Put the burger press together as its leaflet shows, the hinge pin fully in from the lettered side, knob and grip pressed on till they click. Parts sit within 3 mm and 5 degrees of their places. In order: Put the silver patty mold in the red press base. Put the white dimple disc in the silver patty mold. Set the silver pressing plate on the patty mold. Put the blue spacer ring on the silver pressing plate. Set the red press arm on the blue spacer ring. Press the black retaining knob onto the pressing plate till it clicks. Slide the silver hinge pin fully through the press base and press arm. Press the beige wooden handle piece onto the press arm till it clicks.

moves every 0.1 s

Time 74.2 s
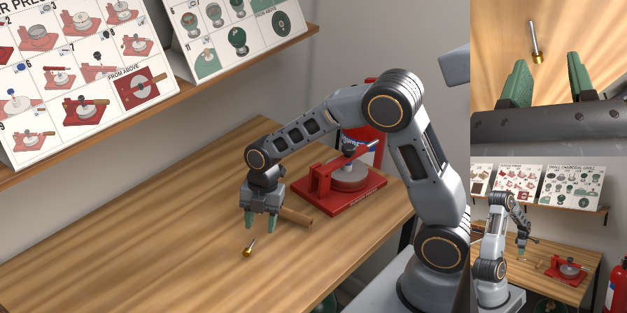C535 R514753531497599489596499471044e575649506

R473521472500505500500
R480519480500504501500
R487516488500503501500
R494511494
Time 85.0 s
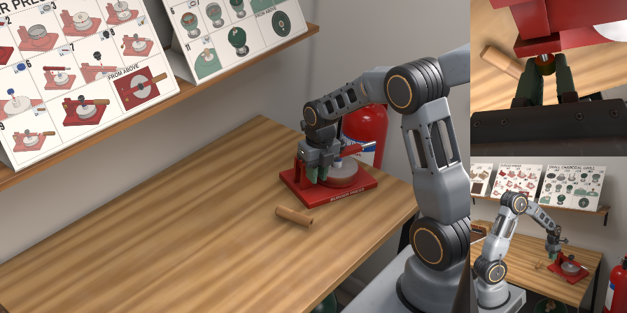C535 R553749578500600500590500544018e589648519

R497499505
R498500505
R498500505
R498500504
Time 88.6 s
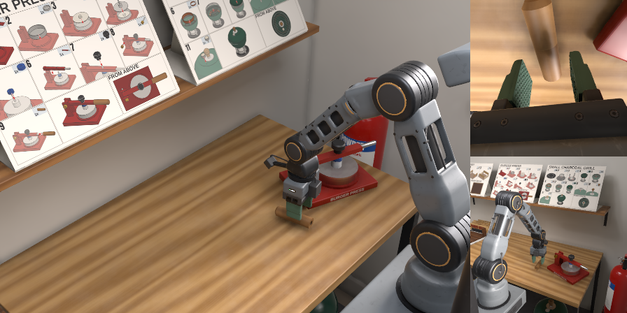C535 R541760557500600501552500585048e582649514

R500500500
hold
R499504500
R499510500
R498514501
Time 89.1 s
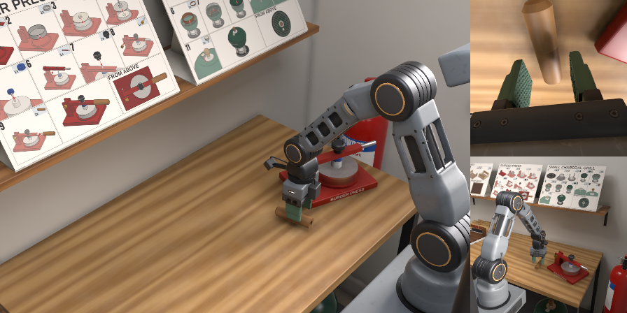C535 R541761557500600501552500585048e581649515

R497515502
R497513502
R498511502
R498507501
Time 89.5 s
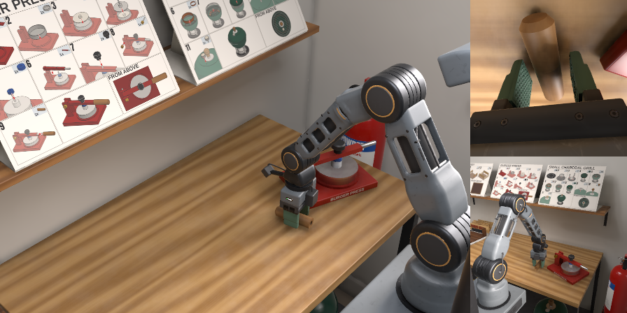C535 R540767558500600500552500585048e578652519

hold
R500500500
R501500500500500501460
R500500500500500501460
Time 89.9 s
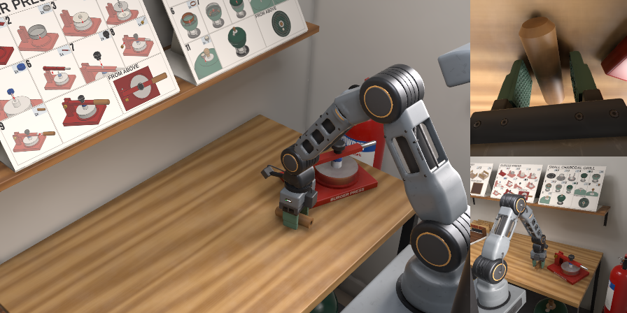C535 R540768558499600500552500585048e577653519

R500500500500500500460
hold
R500500500500500500460
R500500500500500500464
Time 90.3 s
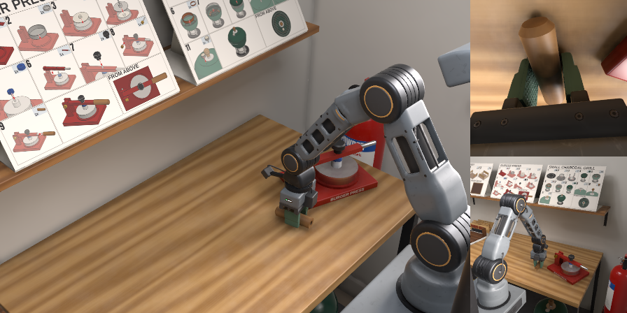C535 R540768558499600500552500585031e577653519

hold
hold
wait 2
R502492500500501500500
R506484500500504500500
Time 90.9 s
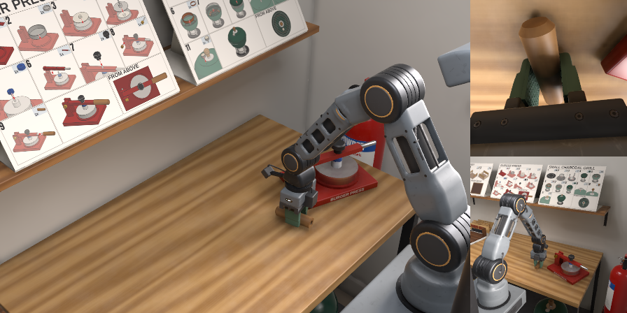C535 R540767558499600501553500585028e578652518

R519480500500510500500
R532481500500515500500
R539483502500519500500
R541485504500521500500
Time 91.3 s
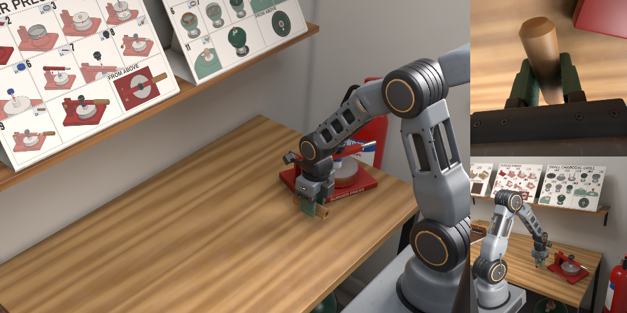C535 R552759559499600501569500572028e588646513

R541488507500522499500
R540490509500522499500
R538491510500521500500
R536492512500521500500
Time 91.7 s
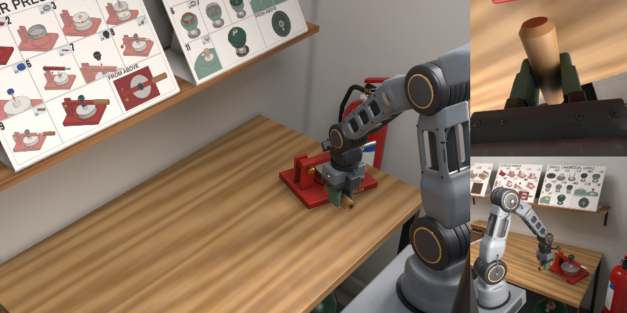C535 R569754562499600501589501546028e597643509

R535493514500522499500
R534493515500522499500
R533493517500522499500
R532493518500522500500
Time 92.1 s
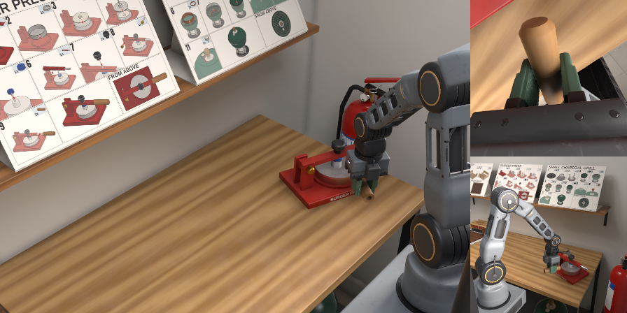C535 R584751569500600501599500514028e602642509

R530494521500521500500
R529495522500521499500
R528495524500522499500
R526495525501522500500
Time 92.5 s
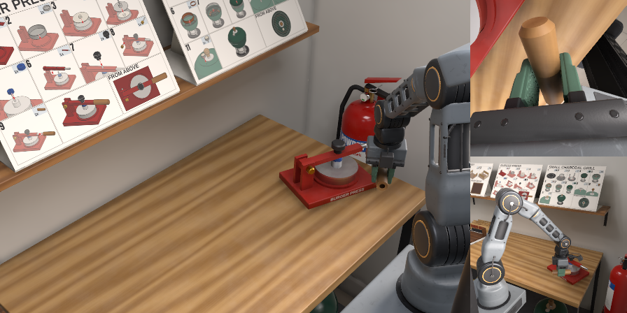C535 R597749578500600501598500481028e605643514

R525495527501521500500
R523496529500521499500
R521497531500521499500
R519497533500521500500
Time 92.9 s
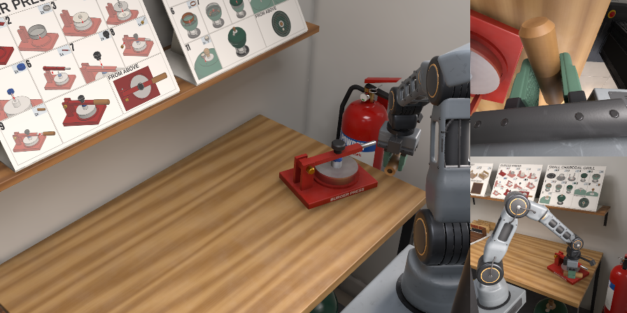C535 R608747591501600501587500451028e608647522

R517497536500522500500
R515498538500522500500
R511499541501521499500
R507500542501521499500
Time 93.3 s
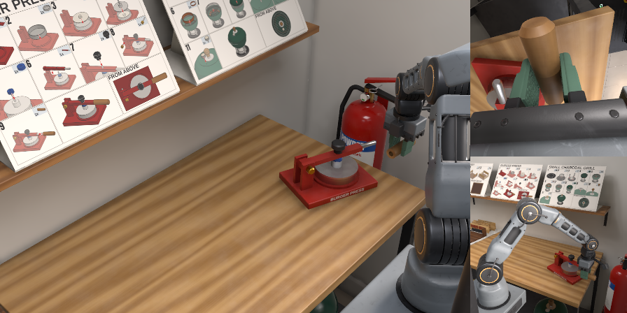C535 R614746605500600500569500428028e610654533

R501503541500519500500
R495505536500516500500
R489506523501511500500
R487506510501506500500
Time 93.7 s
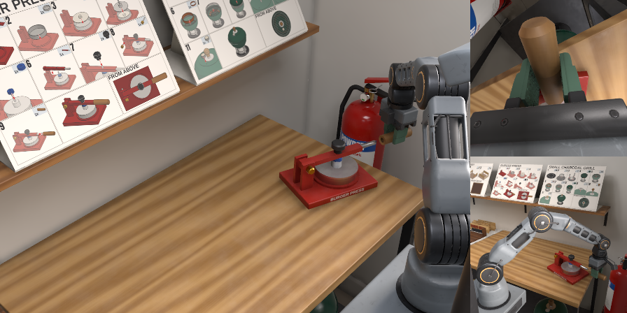C535 R613747622501600500547500412028e610663544

R492503502
R497501500
R500500500500500500500
hold
hold
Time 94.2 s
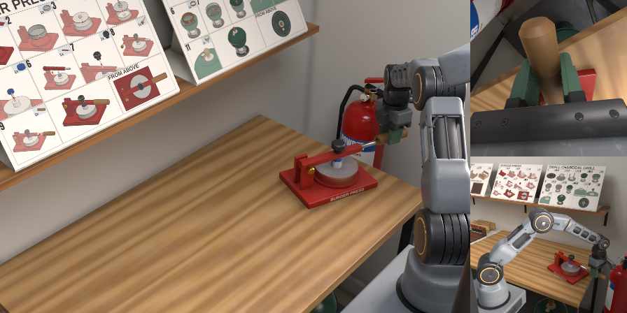C535 R611749623501600501544500410028e609664545

R499500498
R497500496
R496500495
R496500496
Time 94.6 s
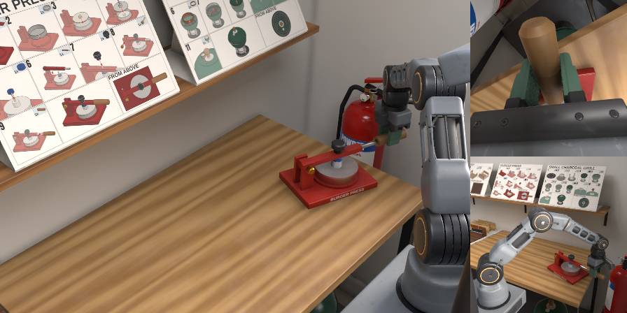C535 R610749622501600501544500410028e608663544

R495500497
R494500498
R495500498
R495500497
